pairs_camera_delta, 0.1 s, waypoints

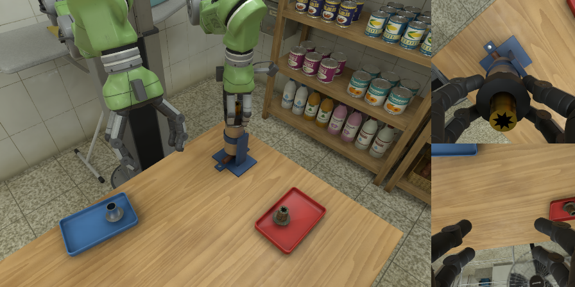R -112 14 529, 22 89 39, 84 -38 39, 70, tips 18 -43 147, 18 43 146, -18 43 146, -18 -43 146. L 49 -72 734, 0 71 70, 8 70 -71, 41, tips 19 28 146, 18 -29 146, -18 -28 146, -18 28 146. Base. Camera 625, 0 -71 -70

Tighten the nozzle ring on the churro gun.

R: position x=+0 y=+0 z=+0 grip=+1 thumb thumb_x=+0 thumb_y=+0 thumb_z=+0 index index_x=+0 index_y=+1 index_z=+0 middle middle_x=+0 middle_y=+0 middle_z=+0 ring ring_x=+0 ring_y=+0 ring_z=+0 | L: position x=+0 y=-1 z=+0 rotation rx=-0.5 ry=+11.7 rz=+11.5 grip=-14 thumb thumb_x=-1 thumb_y=-21 thumb_z=-7 index index_x=+0 index_y=+31 index_z=-12 middle middle_x=+0 middle_y=+30 middle_z=-11 ring ring_x=+0 ring_y=-30 ring_z=-11 | base forward=+0 left=+0 turn_left=+0.0
